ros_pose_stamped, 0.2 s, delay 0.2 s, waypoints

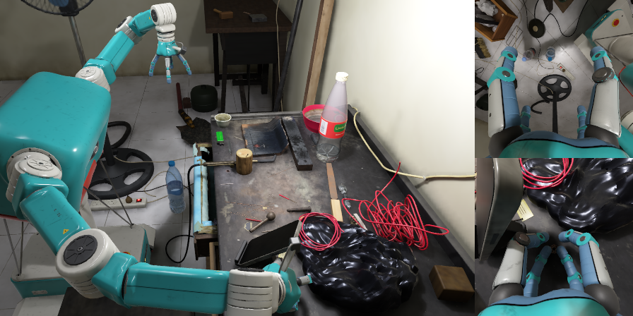R 678 -525 29, 48 51 -71, 17 -85 -49, 21, tips 0 -20 123, 19 0 123, 0 15 124, -15 0 124. L 392 341 146, 0 0 -100, 0 -100 0, 126, tips 0 73 123, 73 0 123, 0 -73 123, -73 0 123. Camera 528 -922 647, 8 81 -59, 100 -10 0
right_pose: {position: {x: 0.6785, y: -0.5249, z: 0.0288}, orientation: {x: -0.925, y: -0.013, z: -0.265, w: 0.271}}
right_gripper: {position: 0.0213}
right_thumb: {thumb_x: 0.0000, thumb_y: -0.0196, thumb_z: 0.1234}
right_index: {index_x: 0.0193, index_y: 0.0000, index_z: 0.1231}
right_middle: {middle_x: 0.0000, middle_y: 0.0151, middle_z: 0.1242}
right_ring: {ring_x: -0.0148, ring_y: 0.0000, ring_z: 0.1242}
left_pose: {position: {x: 0.3917, y: 0.3406, z: 0.1463}, orientation: {x: 1.000, y: 0.000, z: -0.001, w: 0.000}}
left_gripper: {position: 0.1261}
left_thumb: {thumb_x: 0.0000, thumb_y: 0.0727, thumb_z: 0.1231}
left_index: {index_x: 0.0728, index_y: 0.0000, index_z: 0.1231}
left_middle: {middle_x: 0.0000, middle_y: -0.0728, middle_z: 0.1231}
left_ring: {ring_x: -0.0728, ring_y: 0.0000, ring_z: 0.1231}

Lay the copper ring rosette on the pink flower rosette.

right_pose: {position: {x: 0.6270, y: -0.5514, z: 0.0696}, orientation: {x: -0.926, y: -0.009, z: -0.263, w: 0.270}}
right_gripper: {position: 0.0180}
right_thumb: {thumb_x: 0.0000, thumb_y: -0.0198, thumb_z: 0.1234}
right_index: {index_x: 0.0197, index_y: 0.0000, index_z: 0.1233}
right_middle: {middle_x: 0.0000, middle_y: 0.0121, middle_z: 0.1232}
right_ring: {ring_x: -0.0128, ring_y: 0.0000, ring_z: 0.1232}
